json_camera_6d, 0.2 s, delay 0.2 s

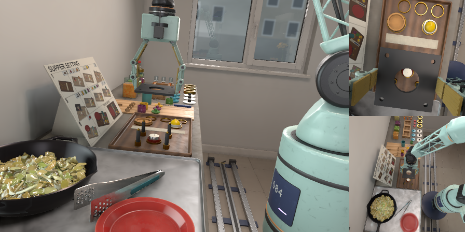R -62 -102 949, -9 95 30, 99 11 -4, 131. Base. Camera 385, 9 -96 -28
{"arm": {"position": [-0.062, -0.102, 0.949], "rotation": [0.067, -0.294, 0.953, 0.994, 0.106, -0.037], "gripper": 0.131}, "base": [0.000, 0.000, 0.000]}

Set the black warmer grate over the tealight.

{"arm": {"position": [-0.065, -0.010, 0.956], "rotation": [0.064, -0.275, 0.959, 0.994, 0.099, -0.038], "gripper": 0.121}, "base": [0.000, 0.000, 0.000]}
